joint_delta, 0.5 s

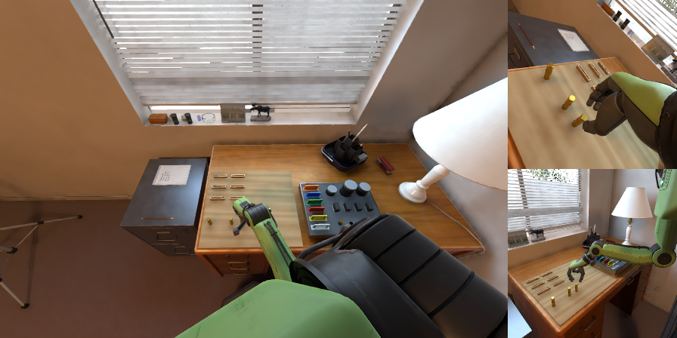R joints -10 -2 104 -56 -3, 430 -141 92, 1 0 -100, 100 4 1, 29, tips 15 25 124, 24 69 125, 6 69 125, -10 40 66. Torso joints 854. Base. Head -28 52. Camera 116 -35 842, 54 -29 -79, -47 -88 0

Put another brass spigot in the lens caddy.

R507502431558501482t500508500i500489500m500490500r500500500 B500500500 E501500
